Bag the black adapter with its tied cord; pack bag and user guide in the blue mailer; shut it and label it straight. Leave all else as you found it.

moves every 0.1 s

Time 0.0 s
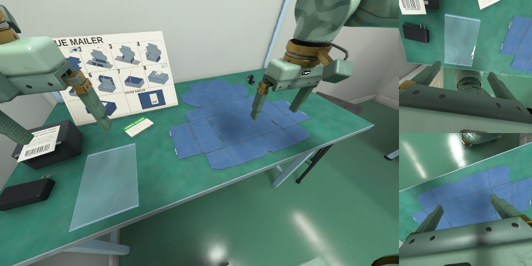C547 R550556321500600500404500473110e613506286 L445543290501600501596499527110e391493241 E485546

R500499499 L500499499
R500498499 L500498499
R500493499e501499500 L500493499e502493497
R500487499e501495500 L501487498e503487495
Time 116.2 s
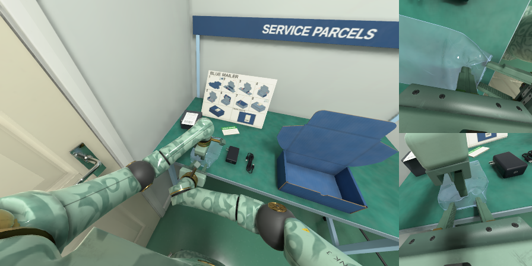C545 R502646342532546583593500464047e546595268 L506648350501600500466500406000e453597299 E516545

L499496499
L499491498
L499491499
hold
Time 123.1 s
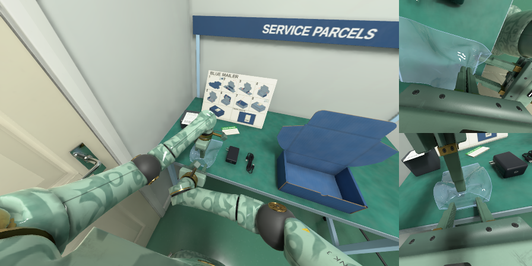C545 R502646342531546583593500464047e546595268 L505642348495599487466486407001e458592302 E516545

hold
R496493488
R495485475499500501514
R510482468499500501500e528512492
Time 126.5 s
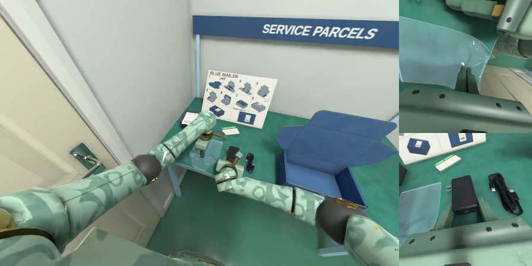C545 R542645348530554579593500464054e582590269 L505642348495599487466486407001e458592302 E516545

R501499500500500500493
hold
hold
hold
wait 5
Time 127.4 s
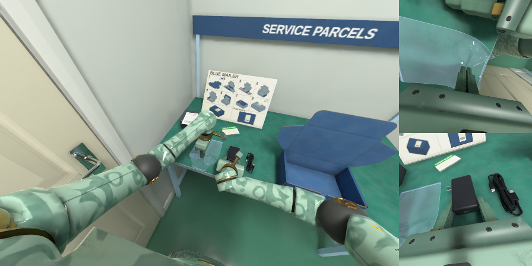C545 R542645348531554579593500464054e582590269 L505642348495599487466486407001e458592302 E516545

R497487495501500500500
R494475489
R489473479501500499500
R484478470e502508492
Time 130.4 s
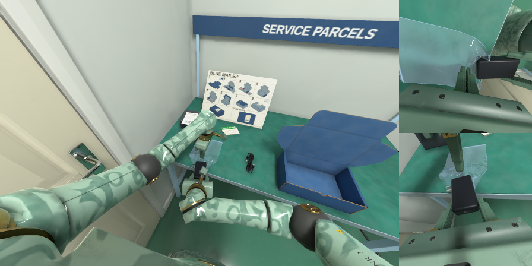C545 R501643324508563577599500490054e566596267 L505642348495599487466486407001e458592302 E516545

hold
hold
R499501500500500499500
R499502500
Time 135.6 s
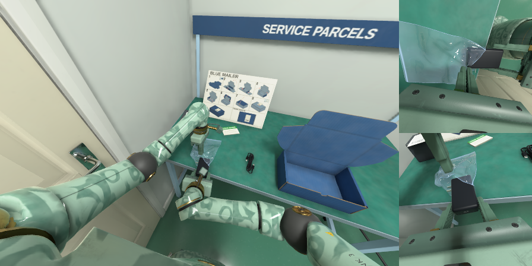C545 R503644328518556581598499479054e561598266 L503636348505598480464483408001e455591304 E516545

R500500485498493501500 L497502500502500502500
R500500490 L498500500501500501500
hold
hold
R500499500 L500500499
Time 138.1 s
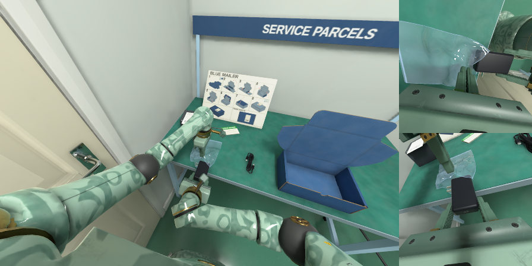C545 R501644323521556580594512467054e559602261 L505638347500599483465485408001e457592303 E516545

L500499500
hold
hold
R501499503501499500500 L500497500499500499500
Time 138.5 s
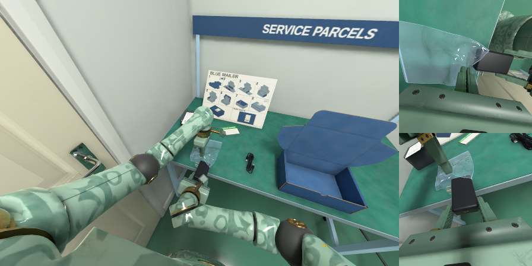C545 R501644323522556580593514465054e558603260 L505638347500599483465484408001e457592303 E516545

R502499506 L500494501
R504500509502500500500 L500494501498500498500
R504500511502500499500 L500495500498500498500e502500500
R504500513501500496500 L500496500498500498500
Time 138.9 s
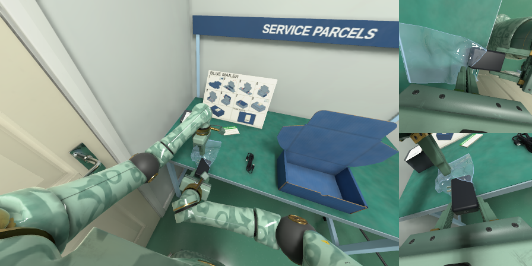C545 R503644328523554581593513465054e558601262 L505636348503598481465483408001e457592303 E516545

R502500514500500494500 L500496499498500497500
R501499516500500494500 L500496500497500496500
R499498516499500494500e488489511 L499497500497500497500
R499498515498500494500 L500498500497500497500
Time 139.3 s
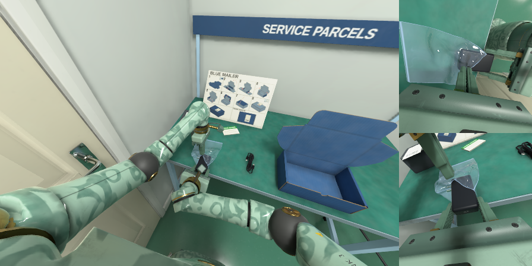C545 R503644335528552581594504465054e554598266 L505635348507597477464481409001e457591304 E516545

R499498513498500495500 L500498499498500497500
R499499507
L500499499499500499500
hold
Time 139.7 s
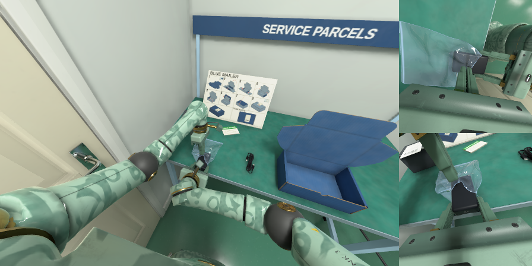C545 R503644337529553580594501465054e551596268 L505634348510596475463480409001e456591304 E516545

hold
hold
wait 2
R501501496500499499500 L500501500501500501500
R502502492 L500503500502500502500
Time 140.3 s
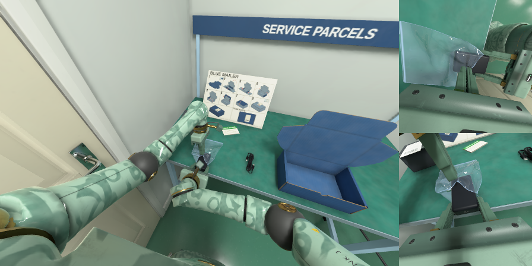C545 R503644336529553580594500466054e552596267 L505635348509597476464481409001e457591304 E516545

R502502489500498500500 L501504499502500503500
R503501489500498500500 L501504499502500503500
R502501489 L500504499503500503500
R501500489499499500500 L500504499
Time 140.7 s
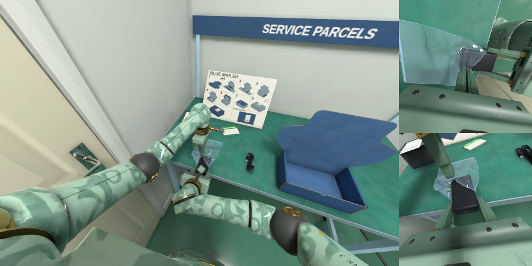C545 R504645332527553580595500468054e555598266 L505637348505598479464482408001e457592303 E516545

R500500489499499500500 L500503500502500502500
R500499490499499500500 L500503500502500503500
R500499493 L500502500
hold
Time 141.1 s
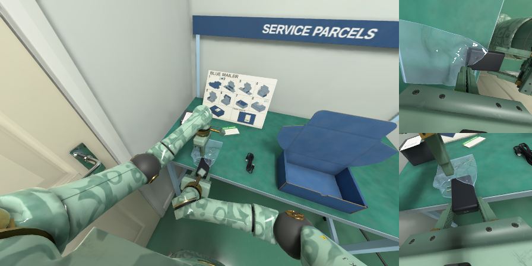C545 R504645329526554580595500469054e557600264 L505638348502598481465483408001e458592303 E516545

hold
hold
hold
R501499504 L499498499499500499500
R502499509 L499496499498500498500
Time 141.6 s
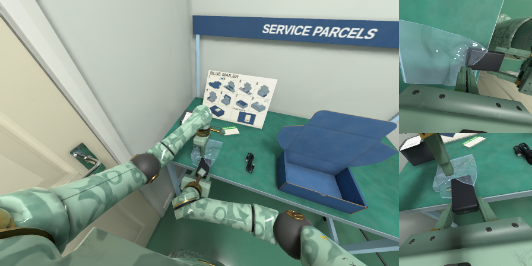C545 R504645329526554580595500469054e557600264 L505638348503598481465483408001e458592303 E516545

R502498511 L500495499498500497500
R502498511 L500495500498500497500
R501498510501501500500 L500495499498500497500
R499498510501502500500 L500495499498500498500
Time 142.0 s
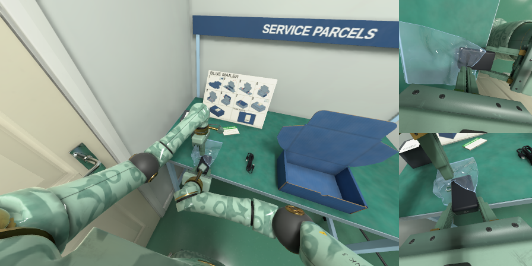C545 R505645334526554580595500469054e556598266 L505636348507597478464482408001e457592303 E516545

R498497510501503500500 L500495499498500498500
R498497510502503500500 L499496500498500497500
R499498506 L499497500498500498500
hold
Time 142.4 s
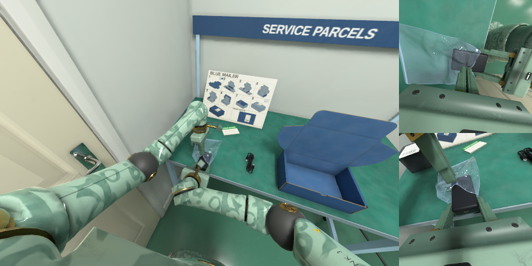C545 R504644338529553580594500465054e553596267 L505635348510596475463480409001e456591304 E516545

hold
hold
R500499500500501499500
hold
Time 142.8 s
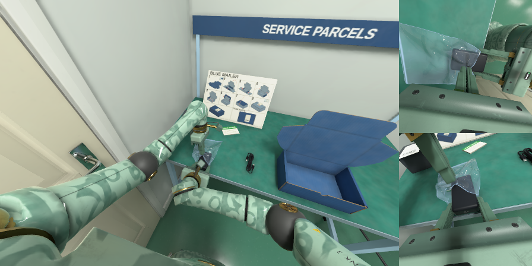C545 R504644338530553580594500465054e552596267 L505634348510596475463480409001e456591304 E516545

R499500499 L501501499
R499501499501500500500 L501504499
R498501499502500499500 L501507499501501500500
R498501500503500499500 L500507500
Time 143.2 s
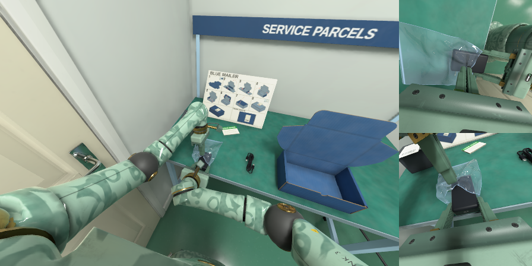C545 R504645338531552580593500464054e551596267 L505636348510596475463480409001e457591303 E516545

L500505500
hold
R500500499
hold
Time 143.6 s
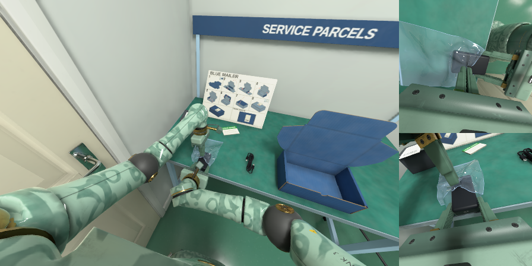C545 R503645338531550581593500464054e550597267 L505638348510596476463481409001e457592303 E516545

L500500499
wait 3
L500500499
hold
L500499499
L500499499
hold
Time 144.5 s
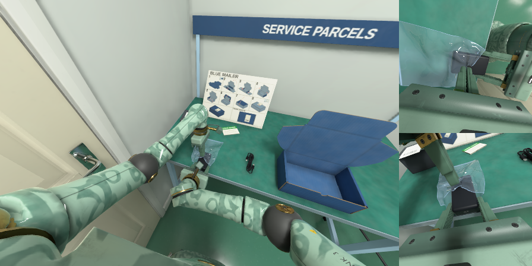C545 R503645338531550581593500464054e550597267 L505638347510596476463481409001e457592303 E516545

hold
R499498503501500499500 L500499500498500499500
R498498507 L500498500496500497500
R499498510 L500497500496500495500
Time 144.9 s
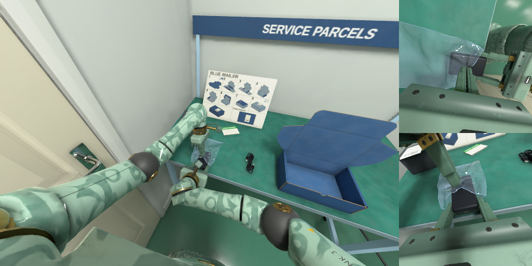C545 R503645340531550581593499464054e549596267 L505637347513595472462479410001e457591304 E516545

R501498510502500500500 L499497500496500495500
R503497509 L499497500496501495500
R504498509 L500497499495501495500
R504498509 L500497499495500495500
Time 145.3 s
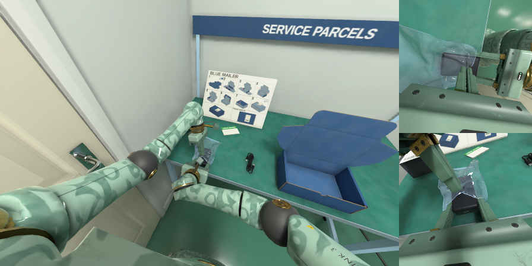C545 R504644344531548582593500464054e548594269 L505636347520592466460476412001e456590305 E516545

R503498508 L500498499496500495500
R502498505
L500499500
hold
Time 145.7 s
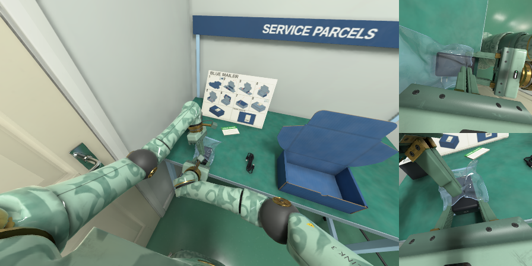C545 R505644346531548582593500464054e548593270 L505636347523590464459475412001e456590305 E516545

hold
hold
hold
hold
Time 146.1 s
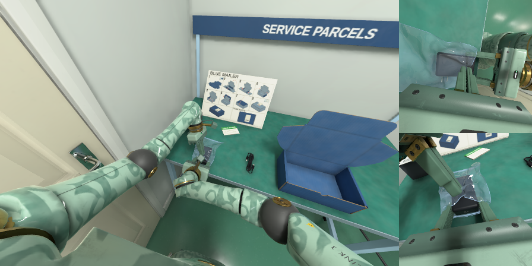C545 R505644346531548582593500464054e548593270 L505636348523590464459475412001e456590305 E516545

R499499499 L499499499
hold
hold
hold
R502499504 L500498500498501496500
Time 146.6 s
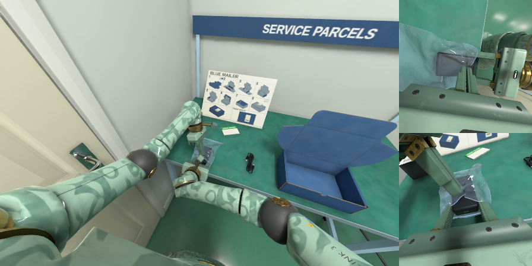C545 R505644346531548582593500464054e548593270 L505636347523590464459475412001e456590305 E516545

R504498509501500499500 L500497500496501493500
R504498512502500499500 L500496500494501493500
R504498512 L500495500494501493500
R504498512501499500500 L501494499495502493500
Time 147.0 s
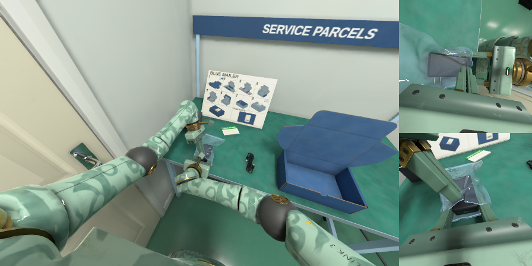C545 R506644351532547582593500464054e547591271 L505635348531585457455473415001e456588307 E516545

R504498512501499500500 L500494499495502493500
R503499512 L500493500495502493500
R503499511501500499500 L500493500495501493500
R502499507 L500495499
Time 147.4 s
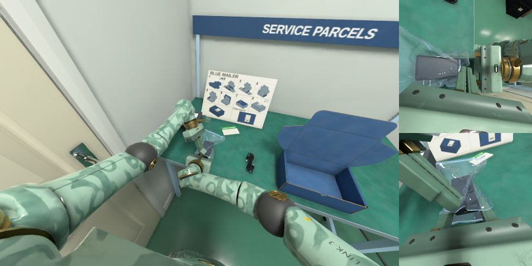C545 R508644356531546583594500465054e545589273 L505632348538578450450472418001e456585309 E516545

R501499502501500500500
hold
hold
hold
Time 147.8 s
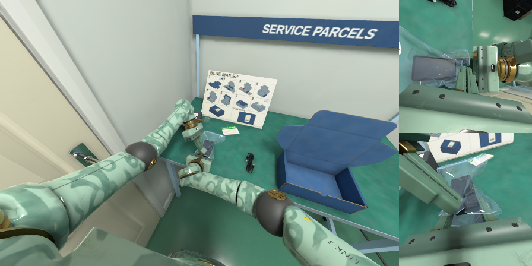C545 R508644357531545583594500465054e545589273 L505632348539577449450472418001e455585309 E516545

hold
hold
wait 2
R500503500496500502490e499496505
R500507500492501503500
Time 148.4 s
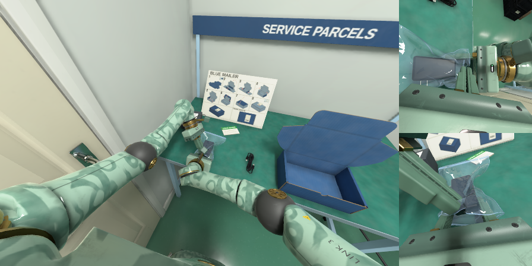C545 R508645357531549581594500465054e545588273 L505632348539577450450472418001e456585309 E516545

R500505500494500502500
R500502500497500501512
hold
hold
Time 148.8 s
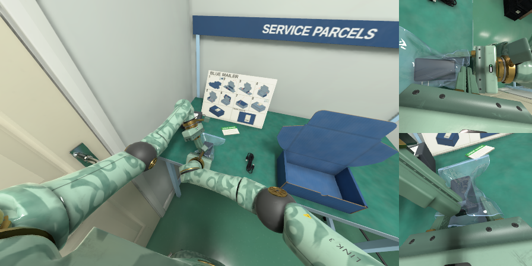C545 R508646357530553579593500464065e545587274 L505632348539577450450472418001e455585309 E516545

R500501500
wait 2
R500500499
R499497495
R497494489
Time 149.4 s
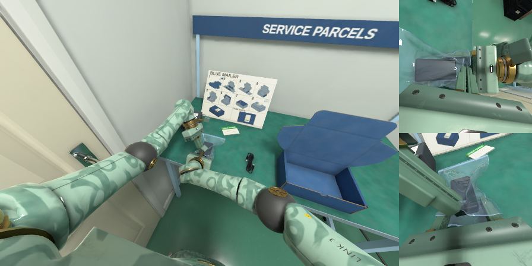C545 R508645356530553579593500464065e546588274 L505632348539577450450472418001e456585309 E516545

R494494483 L500499500
R492497479
R491499477 L500499500
R490499476 L500499500
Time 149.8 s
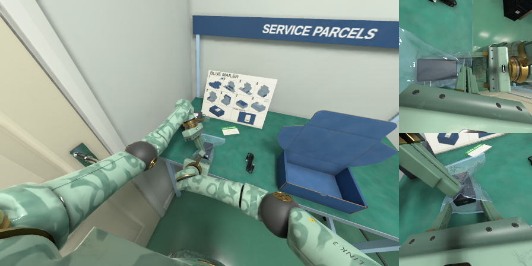C545 R505644349530553579593500464066e548591272 L505632348539577449450472418001e456585309 E516545

R490498475 L500498500
R491497473
R494494468 L500499500
R501492466501501500506e513515487 L500499500
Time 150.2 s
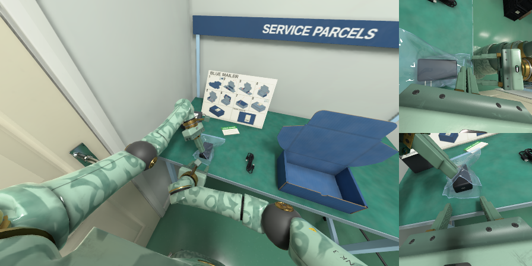C545 R501642336530553579594500465066e550597267 L505631348539577449450472418001e456584309 E516545

R520490468502502499500e527515487
R538489474502502499504 L500499500
R549490480502502499500
R553491485501502499500 L501499500
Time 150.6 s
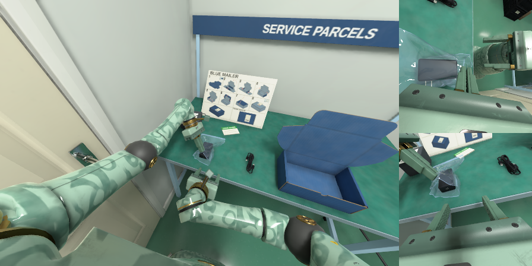C545 R514638325532551580593500463076e566602261 L505631348539577449450472418001e456584309 E516545

R554493494500502499500 L500499500
R554495504500502500500
R555496509499502500500e546482498 L500499500
R555495509499502500500e545478498
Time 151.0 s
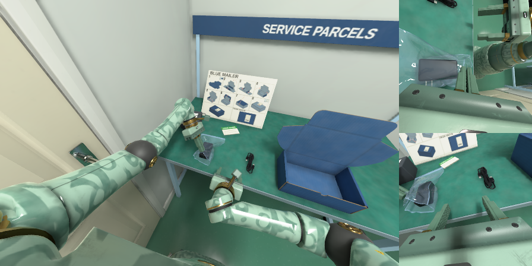C545 R534636324533551579592500461076e586598258 L505631348539577450450472418001e456584309 E516545

R555495509499502500500
R550496508498502501500 L500499500
R532497506
R512498502 L500499500500501500500
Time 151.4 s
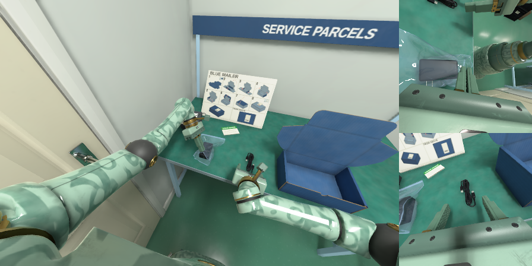C545 R556634328535553577591500459076e601590256 L505630349539577449450472418001e456583310 E516545

hold
hold
hold
R506510508501498499500
